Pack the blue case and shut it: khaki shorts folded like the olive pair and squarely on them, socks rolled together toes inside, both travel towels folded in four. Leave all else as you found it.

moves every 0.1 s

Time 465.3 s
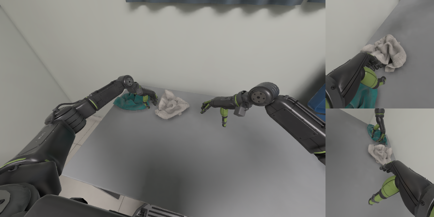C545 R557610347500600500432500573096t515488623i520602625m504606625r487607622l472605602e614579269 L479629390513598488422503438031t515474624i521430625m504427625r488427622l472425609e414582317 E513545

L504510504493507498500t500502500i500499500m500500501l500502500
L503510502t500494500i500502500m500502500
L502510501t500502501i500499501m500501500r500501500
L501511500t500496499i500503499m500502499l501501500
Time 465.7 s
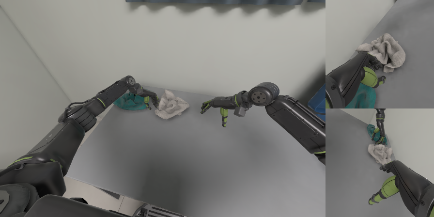C545 R557610347500600500432500573096t515488623i520602625m504606625r487607622l472605602e614579269 L480635391514597480418500443029t515473624i521430626m504428625r488429622l472427609e422583320 E513545

L501511499t500503500i501500500m500503500
L501509499500500500500i500499500
L500506499i500499501
hold
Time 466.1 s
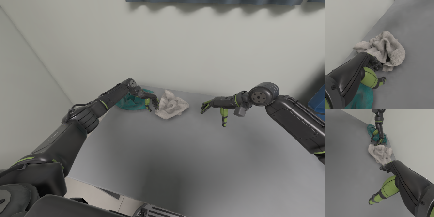C545 R557610347500600500432500573096t515488623i520602625m504606625r487607622l472605602e614579269 L481638391514597480418500443029t515475624i521431626m504431625r488430622l473428609e424584320 E513545

hold
hold
L500499498
hold
L501500497
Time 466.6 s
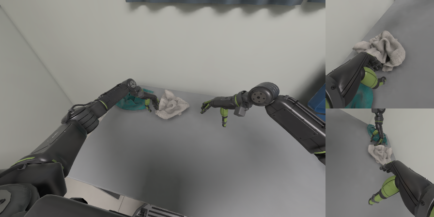C545 R557610347500600500432500573096t515488623i520602625m504606625r487607622l472605602e614579269 L481639391514597480418500443029t515475624i521431626m504431625r488430622l473428609e423585320 E513545

L502500496
L502500495
L502500495i500502500r500503500l500503500
L502500496i500500499r500501500l500501500
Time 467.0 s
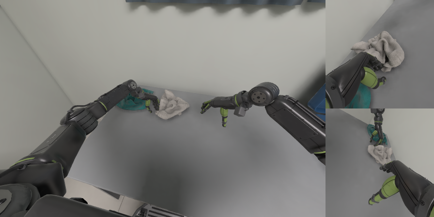C545 R557610347500600500432500573096t515488623i520602625m504606625r487607622l472605602e614579269 L482639390514597480418500442029t515475624i521432626m504431625r488430622l473428609e422585319 E513545

L502499496i500502500r500504500l500504500e499497502
L503499496t500496499i500503499m500502499r500506500l500506500
L503498496500500501500t500498500i500501500m500502500r500501500l500501500
L503499496t500493499i500503499m500502499r500503500l500503500
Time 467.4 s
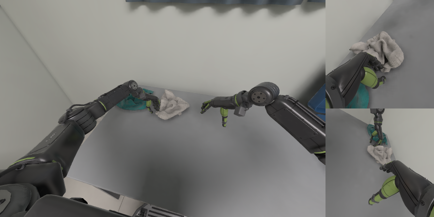C545 R557610347500600500432500573096t515488623i520602625m504606625r487607622l472605602e614579269 L483639388513597480418499443024t515473624i521434625m504433625r488435622l473433609e421585319 E513545

L503499497t500499501i500501501m500503501r500499500l500499500
L503499498t500497500i500502500m500501500r500503500l500503500
L503499498t501490497i500506498m500504499r500504500l500504500
L502499499t500499500i500501500m500501500r500505500l500505500
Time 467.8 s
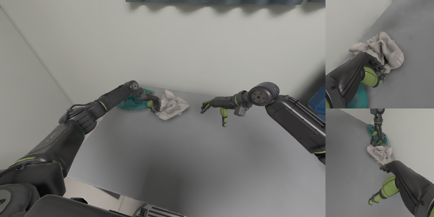C545 R557610347500600500432500573096t515488623i520602625m504606625r487607622l472605602e614579269 L484639388513597480418499442016t515468623i521438624m504435625r488437622l472436609e422585319 E513545

L502499499t500494499i500503500m500502500
L502498500t499502502i500500501m500503501
Lt500500501i500503500m500504500
Lt500503501i500499500m501500500r500502500l500502500
L500499499t501492498i500504499m500502499r499503500l500503500
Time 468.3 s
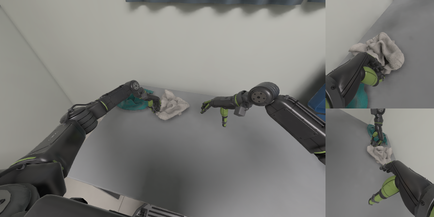C545 R557610347500600500432500573096t515488623i520602625m504606625r487607622l472605602e614579269 L485639388513597480418499443012t515466624i521440625m504439625r488441622l472439609e423585320 E513545

Lt500497500i500503500m500504500r500502500l500501500
Lt500494498i500502499m500502499r500501500l500501500
Lt499501501i500501501m500503500l500499500
Lt500495499i500502500m500501500r500503500l500503500
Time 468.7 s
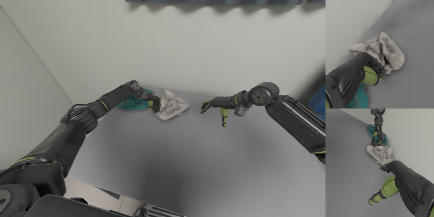C545 R557610347500600500432500573096t515488623i520602625m504606625r487607622l472605602e614579269 L485639388513597480418499443004t515461623i521443625m504442625r488443622l472441609e423585320 E513545

Lt502486495i499507498m500504499
Lt500501500i500501500m500500501r500503500l500504500
Lt500497499i500503499m500501500r500502500
Lt500503501i501500500m500499500
Lt501492497i500504498m500503498
Lt500502502i500501501m500504501r500505500l500505500
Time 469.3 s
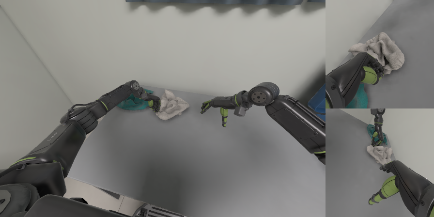C545 R557610347500600500432500573096t515488623i520602625m504606625r487607622l472605602e614579269 L485639388513597480418499443000t516457622i521446624m504444624r488447622l472445609e423585320 E513545

Lm500503501l500506500
Lt500502502i500502501m500503501r500505500
Lt500498501i500505500m500505500
Lt500497501i500505500
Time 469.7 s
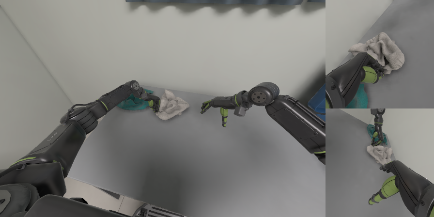C545 R557610347500600500432500573096t515488623i520602625m504606625r487607622l472605602e614579269 L485639388513597480418499443000t515459624i521446626m504448625r488452622l472451609e423585320 E513545

L501499499t500495500i500506499m500505500
Lt500494500m500501500
Lt501490496i499507497m500503498
L499498499t502478492i498513495m501507497
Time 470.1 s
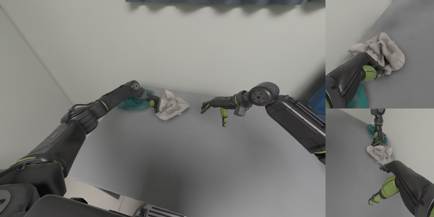C545 R557610347500600500432500573096t515488623i520602625m504606625r487607622l472605602e614579269 L485639388513597480418499443000t515458626i522449626m504451626r488453622l472451609e423585320 E513545

Lt504469486i497518492m501510495
Lt504469486i497519491m501510495
L500499499t504470486
hold
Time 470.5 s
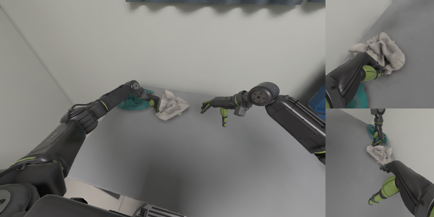C545 R557610347500600500432500573096t515488623i520602625m504606625r487607622l472605602e614579269 L485639388513597480418499443000t515454624i523449626m506452626r488453622l472451609e423585320 E513545

hold
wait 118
L499497499t503474488i496518492m499509495r500499500l500499500
L497495500t501485493i497511495m498504496r500497500l500497500
L496493500t500504499i498495500m498493499r500490500l500492500
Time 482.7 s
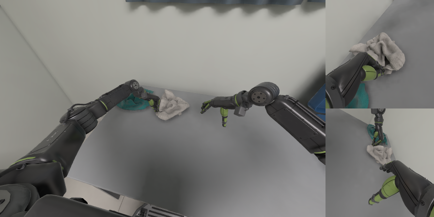C545 R557610347500600500432500573096t515488623i520602625m504606625r487607622l472605602e614579269 L485638388513597480418499443000t515454625i523448626m506451626r488452622l472450609e422584320 E513545

L496492499t500506500i499499500m499495500r500494500l500495500
L498492499t500514500i500489500m500488500r500492500l500490500
L498492500t500508500i500497499m500495500l500495500
L499492500500501500500t500511500i499491499m500491500r500491500l499490500
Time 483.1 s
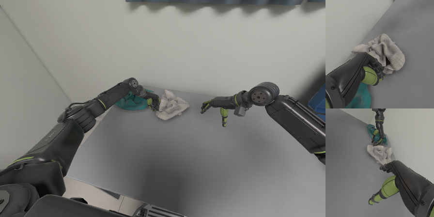C545 R557610347500600500432500573096t515488623i520602625m504606625r487607622l472605602e614579269 L484635389513597480418499443009t515465624i522441626m504441625r488441622l472440609e421583320 E513545

L500492499501503499500t500505500i499496499m500496500r500494500l501494500
L502493497504509499500t500507500i500493500m500493500r500493500l501493500
L503493497506514500500t500505500i500495500m500495500r500495500l501495500
L506493496506516500500t500505500i500496500m500495500r500495500l500495500
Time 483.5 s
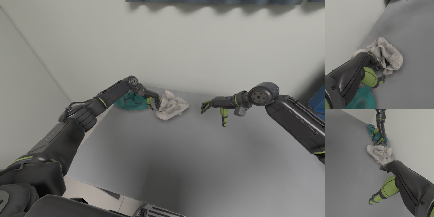C545 R557610347500600500432500573096t515488623i520602625m504606625r487607622l472605602e614579269 L484633388511598484412502453023t515472624i521434625m504434625r488434622l473432609e422582320 E513545

L508493495506516500500t500505500i500496500m500496500r500495500l500495500
L508493494506516500500r500497500l500497500
L508493494507516500500t500504500i500496500m500496500r500497500l500497500
L509494494507516499500r500498500
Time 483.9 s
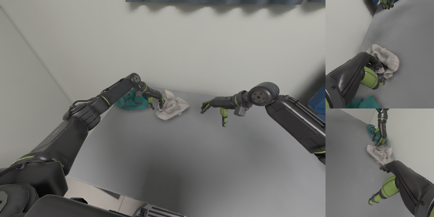C545 R557610347500600500432500573096t515488623i520602625m504606625r487607622l472605602e614579269 L487631387508599491403506476032t514477624i521430625m504429625r488429622l472427609e425582322 E513545

L508495494506516499500t501503500i500496500m500496500r500496500l500496500
L506496495506516500500m500498500
L505497496506515500500
L503499497504510500500
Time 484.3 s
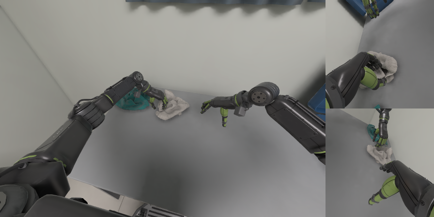C545 R557610347500600500432500573096t515488623i520602625m504606625r487607622l472605602e614579269 L491629385507600499400507502039t515480624i521426625m504426625r488425622l472423609e429581323 E513545

L502502498502504500500
L501506498
L501510498
L500513499500500500500
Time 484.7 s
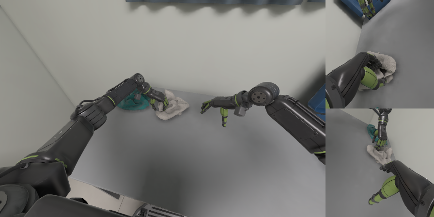C545 R557610347500600500432500573096t515488623i520602625m504606625r487607622l472605602e614579269 L491632385507600500400507504039t515480624i521426625m504426625r488425622l472423609e431582323 E513545

L500515499
L500513499
L500509498
L500504498
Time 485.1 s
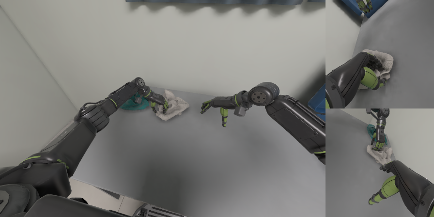C545 R557610347500600500432500573096t515488623i520602625m504606625r487607622l472605602e614579269 L492638385507600500400507504039t515480624i521425625m504426625r488425622l472423609e433584322 E513545

L499501499
hold
Li500501500
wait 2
L500500499
L500501498
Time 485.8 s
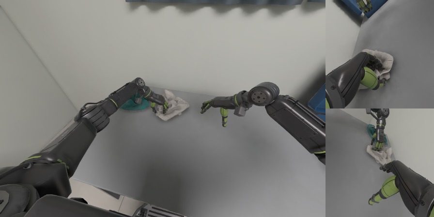C545 R557610347500600500432500573096t515488623i520602625m504606625r487607622l472605602e614579269 L491638385507600500400507504039t515480624i521426625m504426625r488425622l472423609e433584322 E513545

hold
L499501499r500501500
hold
hold
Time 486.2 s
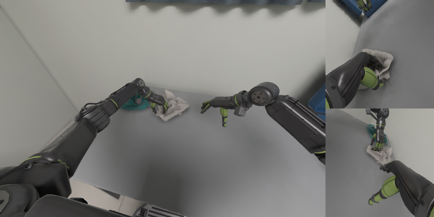C545 R557610347500600500432500573096t515488623i520602625m504606625r487607622l472605602e614579269 L492639385507600500400507504039t515480624i521426625m504426625r488426622l472423609e433585322 E513545

L500500498
Lr500499500
Li500500501
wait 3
Li500501500l500501500
L500500499500500499500i500503499r500504500l500505500
L501500499500500498500t500494500i500506499m500502500r500507500l500508500
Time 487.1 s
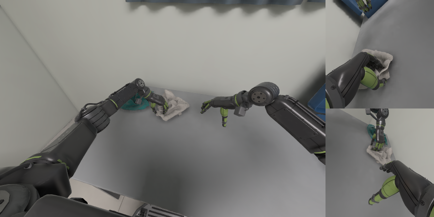C545 R557610347500600500432500573096t515488623i520602625m504606625r487607622l472605602e614579269 L492639385508600500400509504037t515480624i521428626m504426625r487428621l472426609e433585322 E513545

L501500499500501497500t501487498i500509498m500503499
L501499499500501497500t501478494i500512497m500506498r500504500
L501499498500500497500t502476492i500514496m500508498r500503500l500503500
Lt501485495i500509498r500503500l500503500
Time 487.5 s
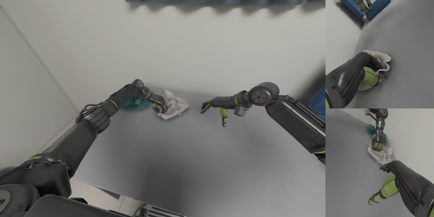C545 R557610347500600500432500573096t515488623i520602625m504606625r487607622l472605602e614579269 L492640385513599499401513504005t517458619i521441623m504434623r487434621l472432609e433586322 E513545

L500499499500500498500t500497500i500504500m500504500r500504500l500504500
L501499499500500497500t500502502i500503500r500504500l500504500
L501499499t499505502i500502500m500501501r500504500l500504500
Lt499505502i500501500r500504500l500504500
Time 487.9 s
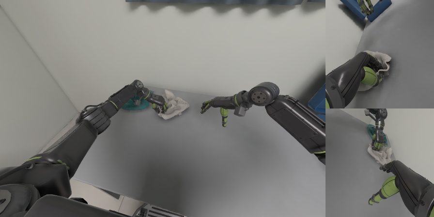C545 R557610347500600500432500573096t515488623i520602625m504606625r487607622l472605602e614579269 L493640385515599499401515504007t516462621i521442624m504436624r487439622l472437609e433586321 E513545

Lt499505502i500500501m500500501
Lt500505502i500499501r500502500
Li500499501
Lt500503501r500502500l500501500
hold
Lt500502501l501501500
L500500499
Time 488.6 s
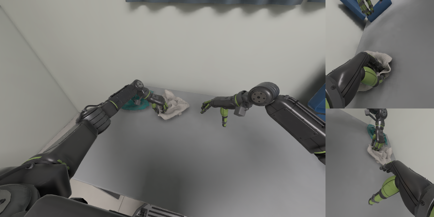C545 R557610347500600500432500573096t515488623i520602625m504606625r487607622l472605602e614579269 L493640385515599499401515504014t515468624i521440625m504436625r487442622l472440609e434586321 E513545

L500502499l500501500
L500502498r500501500
L500502498
L499503499
hold
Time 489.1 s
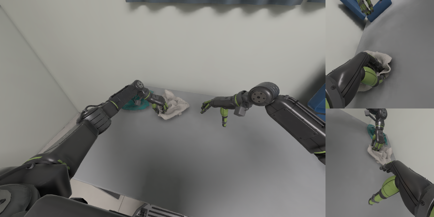C545 R557610347500600500432500573096t515488623i520602625m504606625r487607622l472605602e614579269 L493640385515599500401515504014t516468624i521441625m504436625r487443622l472441609e434586322 E513545

hold
hold
hold
L500503498
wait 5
Lt499502500i500499500r500499500l500499500
L500502498t499503501i500496501m500499501r500495500l500495500
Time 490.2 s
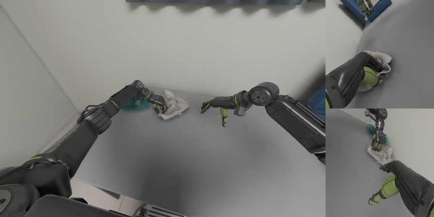C545 R557610347500600500432500573096t515488623i520602625m504606625r487607622l472605602e614579269 L493640385515599500401515504015t516468624i521440625m504436625r487443622l472441609e434586322 E513545

Lt499505501i500494501m500497501r500491500l500492500
Li500494500r500491500l500492500
Lt500505500i500495500m500497500r500494500l500494500
Lt500506500i500497500
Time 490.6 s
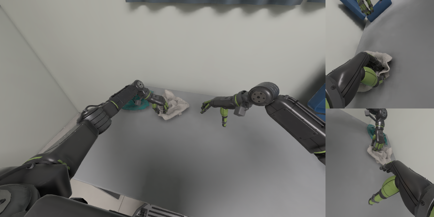C545 R557610347500600500432500573096t515488623i520602625m504606625r487607622l472605602e614579269 L494640385515599500401515504021t515470624i521434625m504433625r487433622l472431609e434587322 E513545

Li500499500
Lt499506501
L499503499t500500501i500502500m500501500r500505500l501505500
Lt501491498i500506499m500503499
Lt501483495i500510497m500505498
